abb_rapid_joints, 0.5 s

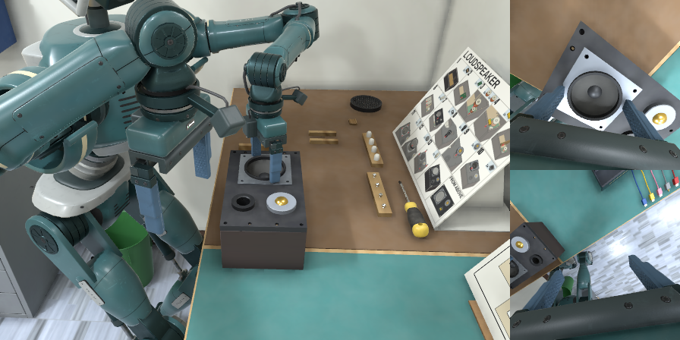R joints 123 63 -89 104 -66 115 -133, 382 -313 309, 0 0 -100, 0 -100 0, 110. L joints 99 26 -91 115 -82 89 131, 362 45 130, 1 -1 -100, 67 -74 1, 99. Torso joints 321. Base. Camera 638 -690 656, -31 76 -57, 93 38 0
T_ROB_R: MoveAbsJ [123.3,62.6,-89.2,103.6,-66.1,115.1,-133.5], vmax, fine, tool0;
T_ROB_R: g_MoveTo 110.0;
T_ROB_L: MoveAbsJ [98.6,26.0,-90.5,114.9,-82.1,89.0,131.2], vmax, fine, tool0;
T_ROB_L: g_MoveTo 99.1;
Set_torso [320.8];
Set_base [0.0,0.0,0.0];

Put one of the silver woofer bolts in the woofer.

T_ROB_L: MoveAbsJ [100.3,26.3,-88.9,113.3,-79.8,90.8,129.6], vmax, fine, tool0;
T_ROB_L: g_MoveTo 99.2;
Set_base [0.0,-0.1,0.0];
